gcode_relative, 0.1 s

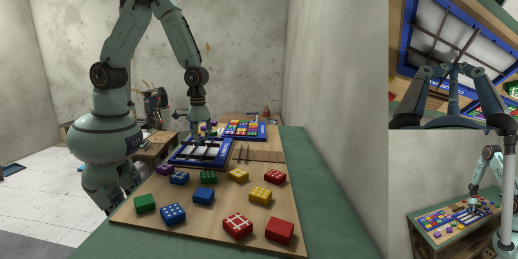R 387 -57 65, 0 0 -100, 4 100 0, 0, tips 0 -9 146, 5 4 145, -6 4 145. Base. Camera 597 -852 366, -27 92 -29, 96 26 -5

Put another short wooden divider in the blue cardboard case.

G91 G1 X-0.4 Y-0.3 Z-2.2 A-0.1 B-0.2 C0.1 S29.1
